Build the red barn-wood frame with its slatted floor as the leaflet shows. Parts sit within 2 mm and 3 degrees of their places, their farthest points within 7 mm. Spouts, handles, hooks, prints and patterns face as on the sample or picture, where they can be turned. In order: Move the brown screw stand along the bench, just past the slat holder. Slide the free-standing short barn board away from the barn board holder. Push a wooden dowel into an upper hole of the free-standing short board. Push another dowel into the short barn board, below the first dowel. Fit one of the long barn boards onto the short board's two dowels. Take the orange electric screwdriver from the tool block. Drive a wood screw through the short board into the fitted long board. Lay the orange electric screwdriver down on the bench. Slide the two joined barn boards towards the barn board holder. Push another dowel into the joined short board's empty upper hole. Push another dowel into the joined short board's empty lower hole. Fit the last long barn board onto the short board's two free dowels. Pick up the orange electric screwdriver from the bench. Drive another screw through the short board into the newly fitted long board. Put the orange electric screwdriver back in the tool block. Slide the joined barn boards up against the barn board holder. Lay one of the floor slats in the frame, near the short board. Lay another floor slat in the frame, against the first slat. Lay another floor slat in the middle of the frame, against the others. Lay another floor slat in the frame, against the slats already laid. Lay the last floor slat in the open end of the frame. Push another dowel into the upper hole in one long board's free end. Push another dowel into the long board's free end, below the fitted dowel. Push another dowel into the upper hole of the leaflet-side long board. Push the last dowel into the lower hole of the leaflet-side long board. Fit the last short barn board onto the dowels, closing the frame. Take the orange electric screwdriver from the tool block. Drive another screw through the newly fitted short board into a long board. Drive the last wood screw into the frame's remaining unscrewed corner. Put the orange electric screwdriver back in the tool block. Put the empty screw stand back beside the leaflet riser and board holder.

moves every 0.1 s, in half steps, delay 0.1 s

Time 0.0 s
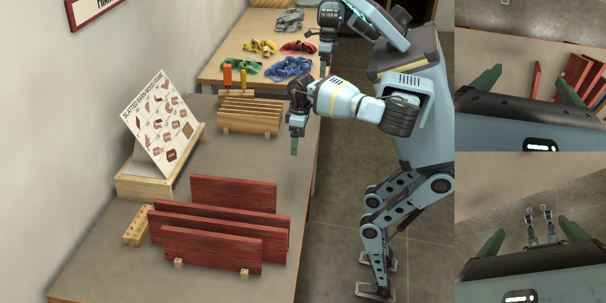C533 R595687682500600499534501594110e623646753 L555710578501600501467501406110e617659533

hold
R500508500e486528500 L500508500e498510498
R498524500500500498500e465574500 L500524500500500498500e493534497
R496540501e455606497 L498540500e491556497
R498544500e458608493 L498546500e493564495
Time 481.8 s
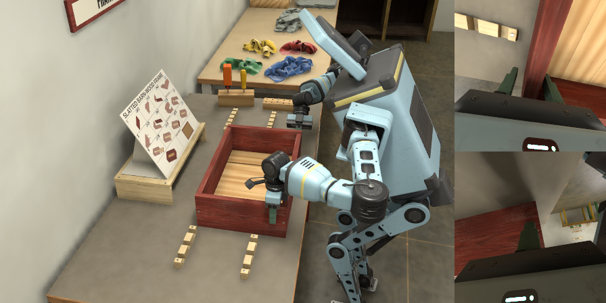C533 R567765668480557420597500476000e631729769 L533761544500600500524500597050e593704495

R498500490 L500518500500500500460e498502500
R499500492 L500506500500500500460
R499500494 L498502500500500500460
R499500496 L500500500500500500473
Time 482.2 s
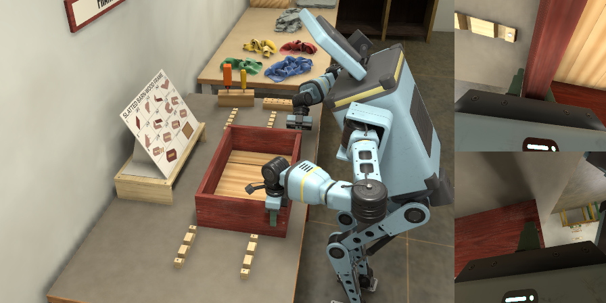C533 R567765666481557420597500476000e629730768 L533765544500600500524500597020e593704495

R499500496 L500500500
L500500500500500500500
hold
hold
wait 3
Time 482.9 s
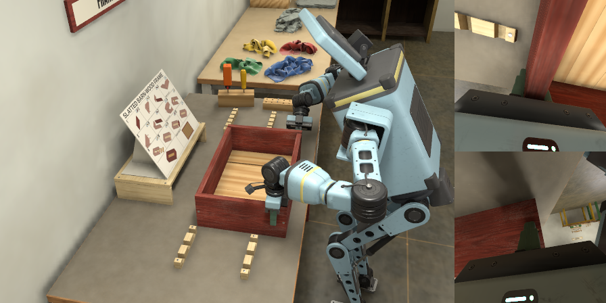C533 R567765666481557420597500476000e628730767 L533765544500600500524500597019e593704495

R500500498 L500500502
R497500494 L501500504
R497500492 L501500506
R499500492 L501500508
R498502488 L502500512
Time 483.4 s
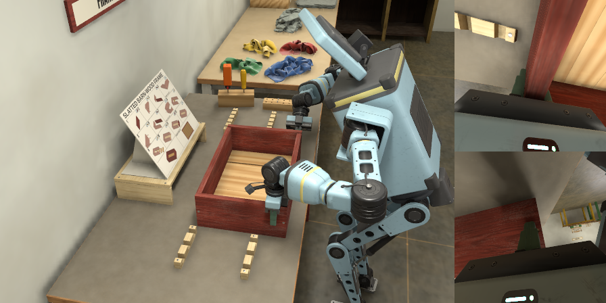C533 R566765665481557420597500476000e628730767 L533765544500600500524500597019e593704495

R497502484 L502500514
R497500480 L503500516
R498500476 L503500518
R498500474 L504500522
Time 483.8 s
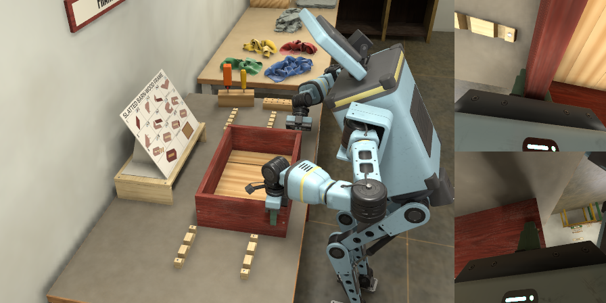C533 R566765664480558421597500476000e627730767 L533765545500600500524500597019e593703495

R497500472e478504487 L504500524
R497500470e475504486 L504500526
R497502468
hold
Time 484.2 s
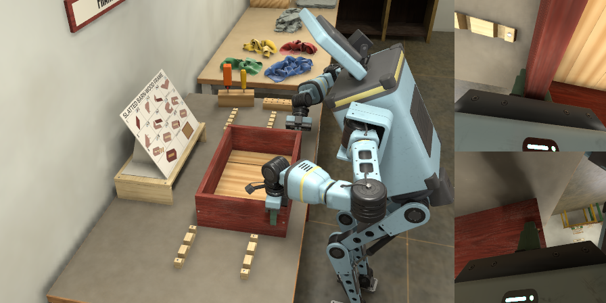C533 R566765664480559422597500475000e626729767 L533765545500600500524500597019e592703495

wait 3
R497500472 L504500524
R500500478 L503500520
R500500488 L502500514
R500500502 L501500508
R495500517 L501500504
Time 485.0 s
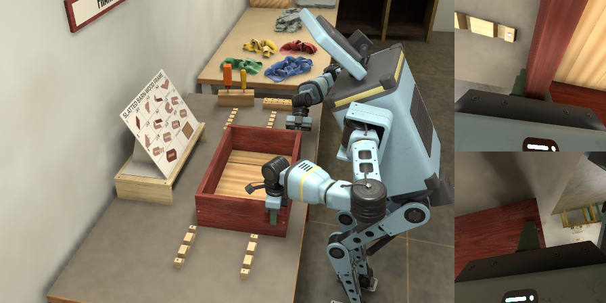C533 R566765664480558421597500476000e626729767 L533765545500600500524500597019e592703495

R483502531 L500500502500500500531
R457502533 L500500500
R430502532 L498502500
R411500527 L488502502
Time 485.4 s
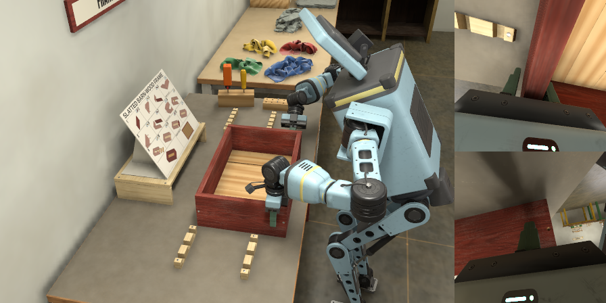C533 R559765670481557420597500476000e627729767 L533765545500600500524500597046e592703495

R403500526 L475500506
R399502525e440500469 L453500510
R399502525 L432500515
R397500527 L412500520
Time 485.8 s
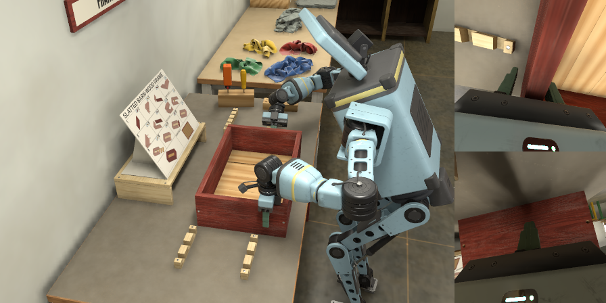C533 R538765676481557420597500476000e616731761 L525765547500600500524500597050e586702496

R399502527 L403500524
R399502527 L399498525
R399502527 L397498525
R407502523 L399500525
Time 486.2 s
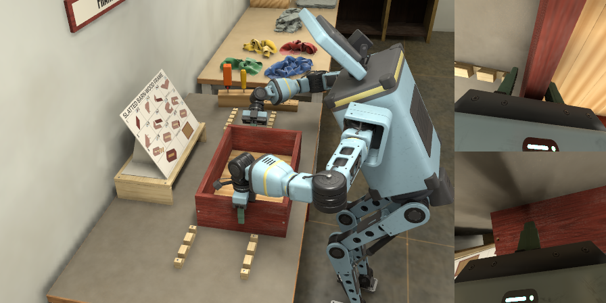C533 R516765682481556420597499477000e602731751 L504765552501600500524500597050e567701503

R418500517502502502500 L401500524e421486551
R444502505 L410500521e432488554
R468500493 L422496517500500502500e445492547
R488502490 L447500511
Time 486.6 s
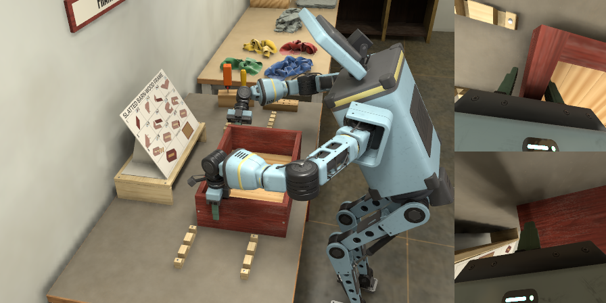C533 R501765684481557420597500477000e589728738 L483765557501600500524500597050e550699515

R495500493502500500500 L469498507
L486500502
hold
hold
